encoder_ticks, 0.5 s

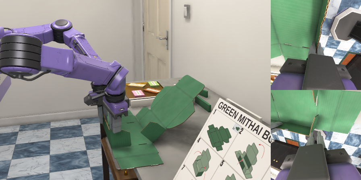R joints 111 50 55 101 -48 -67 40, 510 -191 97, 1 29 -96, 30 -91 -28, 13. L joints 99 17 63 92 -61 -77 4, 490 26 46, 3 0 -100, -100 -2 -3, 7. Torso joints 757. Base. Camera 376 -1270 539, 18 94 -27, 98 -20 -3
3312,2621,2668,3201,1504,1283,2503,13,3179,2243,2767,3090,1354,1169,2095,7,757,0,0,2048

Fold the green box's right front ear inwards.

3241,2597,2768,3262,1381,1285,2037,31,3174,2242,2765,3085,1356,1168,2092,0,758,0,0,2048
